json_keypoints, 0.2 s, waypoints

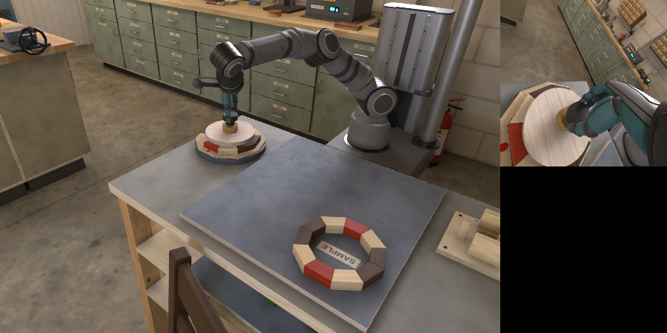R 444 -273 101, 1 0 -100, -84 -54 -1, 36, tips 12 14 104, 18 62 105, 3 63 105. Base. Camera 1136 350 535, -66 -52 -55, -63 78 1
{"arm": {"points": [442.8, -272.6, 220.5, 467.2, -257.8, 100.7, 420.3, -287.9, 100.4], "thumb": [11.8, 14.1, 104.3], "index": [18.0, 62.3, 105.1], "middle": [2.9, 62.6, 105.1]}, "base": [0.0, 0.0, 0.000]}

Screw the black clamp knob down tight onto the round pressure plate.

{"arm": {"points": [443.9, -274.1, 219.3, 460.8, -262.1, 99.3, 426.5, -284.6, 99.3], "thumb": [16.8, 38.1, 98.3], "index": [17.0, 49.3, 102.1], "middle": [3.9, 57.6, 103.1]}, "base": [0.0, -0.1, 0.000]}
